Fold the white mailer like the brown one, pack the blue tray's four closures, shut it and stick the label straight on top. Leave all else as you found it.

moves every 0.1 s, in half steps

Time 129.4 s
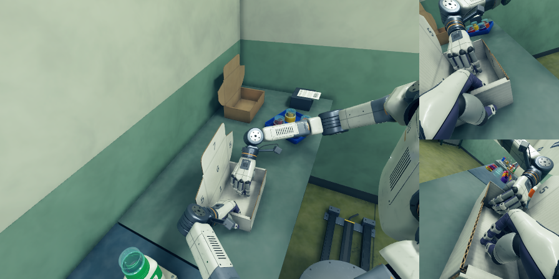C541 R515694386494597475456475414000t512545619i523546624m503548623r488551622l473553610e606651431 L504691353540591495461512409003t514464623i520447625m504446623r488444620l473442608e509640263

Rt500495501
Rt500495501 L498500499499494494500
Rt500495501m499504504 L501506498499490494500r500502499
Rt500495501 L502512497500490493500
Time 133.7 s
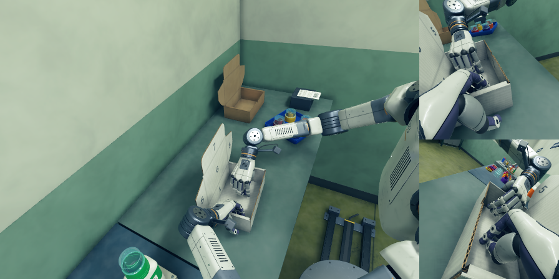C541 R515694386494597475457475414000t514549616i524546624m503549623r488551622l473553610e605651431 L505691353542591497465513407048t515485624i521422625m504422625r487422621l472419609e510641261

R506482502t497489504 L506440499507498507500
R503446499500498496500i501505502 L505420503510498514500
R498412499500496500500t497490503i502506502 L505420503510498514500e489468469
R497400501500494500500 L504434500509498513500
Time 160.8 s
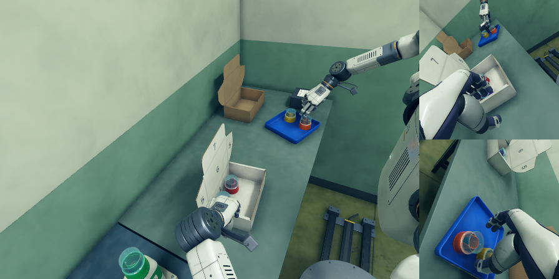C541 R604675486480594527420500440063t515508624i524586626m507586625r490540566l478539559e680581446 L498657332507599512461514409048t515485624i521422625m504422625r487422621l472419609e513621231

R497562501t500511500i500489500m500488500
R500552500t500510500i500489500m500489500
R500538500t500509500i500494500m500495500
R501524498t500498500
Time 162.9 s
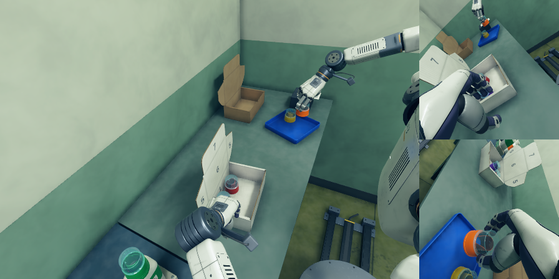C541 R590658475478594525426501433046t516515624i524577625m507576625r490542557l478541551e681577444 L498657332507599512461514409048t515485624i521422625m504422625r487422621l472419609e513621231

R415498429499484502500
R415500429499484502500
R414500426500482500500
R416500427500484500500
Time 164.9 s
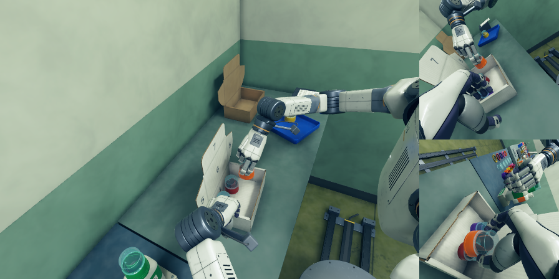C541 R516661388470594514461501408046t515515625i524577626m507576625r489542556l478542551e607635444 L498657332507599512461514409048t515485624i521422625m504422625r487422621l472419609e512621231

R475510408499500502500
R481508426
R486506451
R492502469
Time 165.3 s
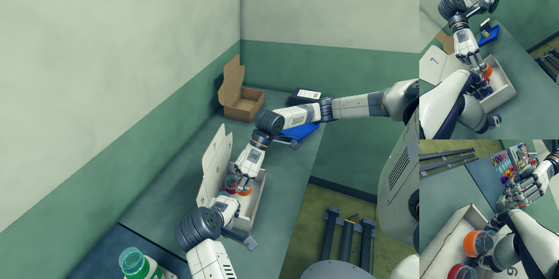C541 R512663374469594513461500408046t515515625i524577626m507576625r489542556l478542551e597639437 L498657332507599512461514409048t515485624i521422625m504422625r487422621l472419609e512621231

R495502485
hold
hold
hold
R502522501
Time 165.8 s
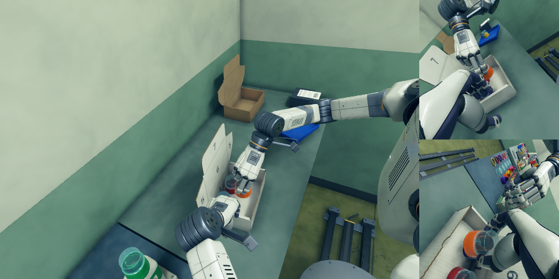C541 R511663372469594513461500408046t515515625i524577626m507576625r489542556l478542551e596639436 L498657332507599512461514409048t515485624i521422625m504422625r487422621l472419609e513621231

R502546501
R499570502
R499584502
R500580500
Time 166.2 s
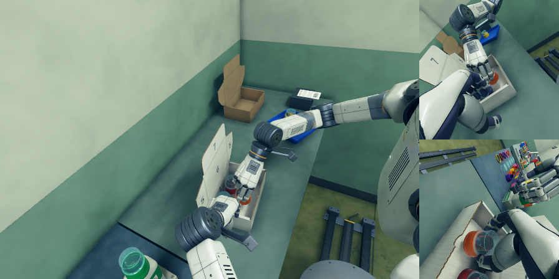C541 R511676373469594513461500408046t515515625i524577626m507576625r489542556l478542551e599644434 L498657332507599512461514409048t515485624i521422625m504422625r487422621l472419609e513621231

R501562498500500500500
R501540498
R499522502
R490510505
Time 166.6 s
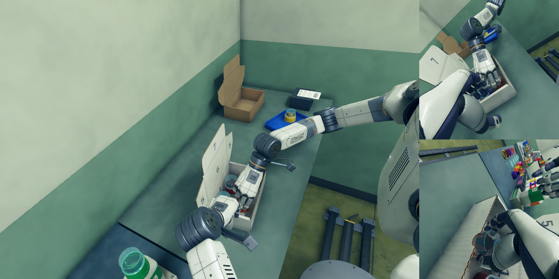C541 R511686373469594513461500408046t515515625i524577626m507576625r489542556l478542551e602647432 L498657332507599512461514409048t515485624i521422625m504422625r487422621l472419609e513621231

R484506506
R487504506
hold
hold
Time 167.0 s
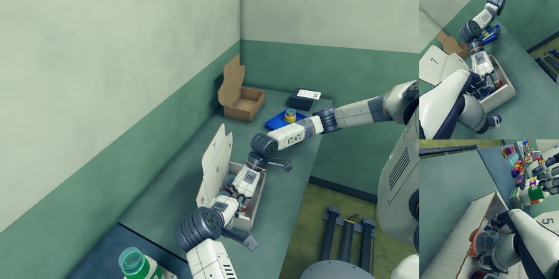C541 R509686374469594513461500408046t515515625i524577626m507576625r489542556l478542551e600647432 L498657332507599512461514409048t515485624i521422625m504422625r487422621l472419609e513621231

hold
R499500502t500506499i500497499m500497499
R499498502t500499500i500499500m500499500
R499494502t500498500i500502500m500502500
R500486500t500496500i500505500m500504500
R501470498t500491500i500512500m500511500r500499502l500499501
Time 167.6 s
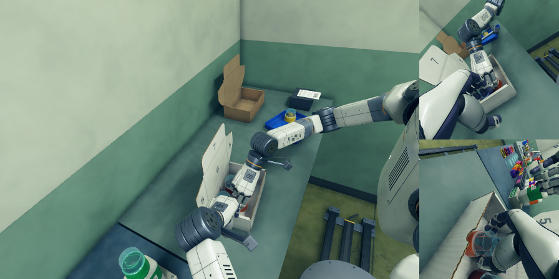C541 R509684374469594513461500408053t515511625i524580626m507579625r489542556l478541551e600647432 L498657332508599512461514409048t515485624i521422625m504422625r487422621l472419609e513621231

R503452499t500484500i500518500m500518500r501497503l500499504
R506428502r500499506l500499503
R508410510t500493500r500499504l501499505
R517418537l501499504
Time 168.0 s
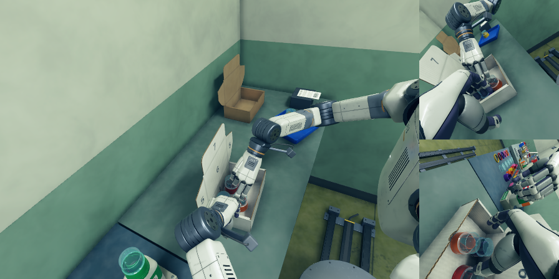C541 R510668375469594513461500408084t515497625i524597626m507596625r490540562l478540556e598642435 L498657332508599512461514409048t515485624i521422625m504422625r487422621l472419609e513621231

R525438566r500500502l501499504
R530464590r500500502l500500502
R532484599r500500502
R533494604r500500502l500500501
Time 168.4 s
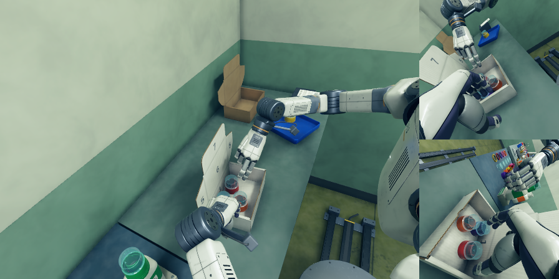C541 R517661394469594513461500408084t515497625i524597626m507596625r490540564l478539559e607635445 L498657332508599512461514409048t515485624i521422625m504422625r487422621l472419609e513621231

R531496603r500500502
R531496603
R535496601
R542498598501506498500
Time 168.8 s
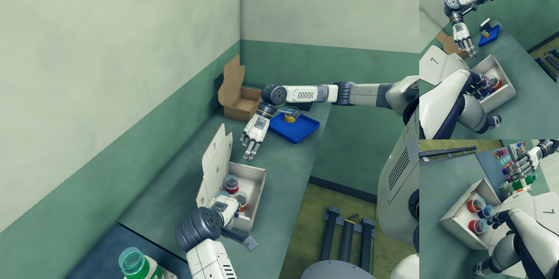C541 R524661416469594513461500408084t515497625i524597626m507596625r490540566l478539560e621630451 L498657332508599512461514409048t515485624i521422625m504422625r487422621l472419609e513621231

R550500596501510498500
R557500589500512500500
R564502586500514500500
R566502582500518500500
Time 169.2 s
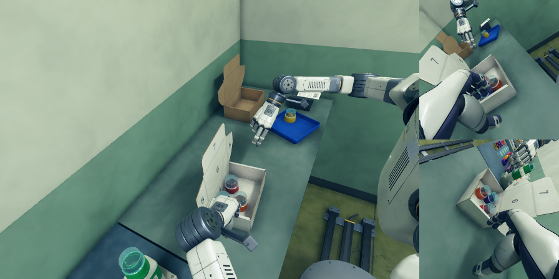C541 R537661434470594516452500412084t515497625i524597626m507596625r490540566l478539560e638625454 L498657332508599512461514409048t515485624i521422625m504422625r487422621l472419609e513621231

R567502581500518500500e583452508
R568504584500518500500
R568504584501518498500
R569504582501518498500
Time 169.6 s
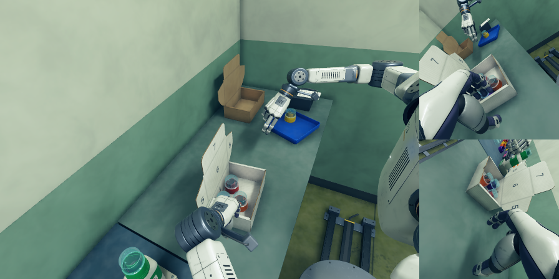C541 R551661452473594520441500419084t515497625i524597626m507596625r490540566l478539560e655615455 L498657332508599512461514409048t515485624i521422625m504422625r487422621l472419609e513621231

R569502582500518500500
R569504582500518500500
R568504584500518500500
R568504584500518500500
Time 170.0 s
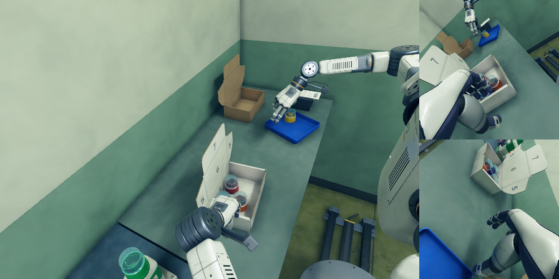C541 R566662470476594523431500428084t515497625i524597626m507596625r490540566l478539560e667602453 L498657332508599512461514409048t515485624i521422625m504422625r487422621l472419609e513621231

R567502581500516500500
R567504581501516498500
R565506584501516498500
R561512586500514500500
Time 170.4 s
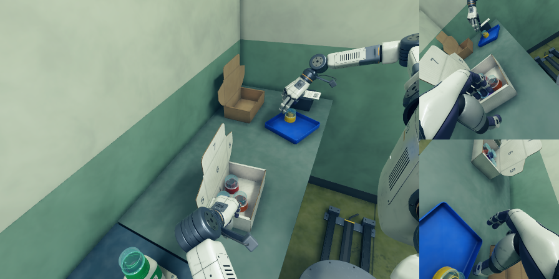C541 R580663487479594526423500437084t515497625i524597626m507596625r490540566l478539560e672592451 L498657332507599512461514409048t515485624i521422625m504422625r487422621l472419609e513621231

R555520585500510500500
R543524575500506500500
R530526562
R517520544
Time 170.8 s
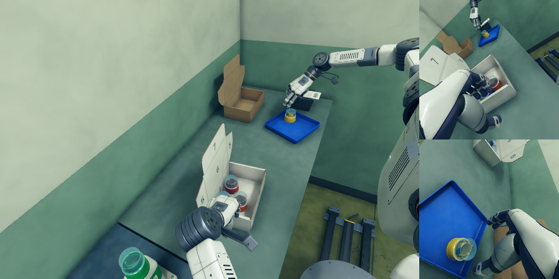C541 R589668502479594526420499439084t515497625i524597626m507596625r490540566l478539560e671596452 L498657332507599512461514409048t515485624i521422625m504422625r487422621l472419609e513621231

R511512528
R506506513
hold
hold
hold
